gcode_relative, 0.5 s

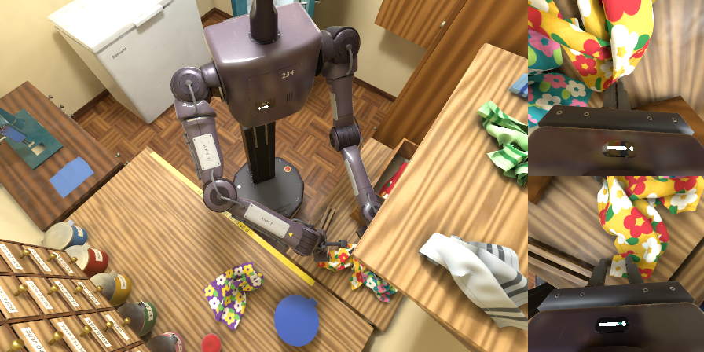R 564 44 862, 14 35 -93, 94 -34 1, 34. L 605 199 854, 1 10 -99, -100 -5 -2, 2. Base. Camera 622 -197 1879, -40 11 -91, 35 93 -4

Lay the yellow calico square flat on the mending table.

T1 G91 G1 X-0.1 Y-0.4 Z-5.1
T2 G91 G1 X0.0 Y0.0 Z0.0 A0.0 B0.0 C0.0 S3.1
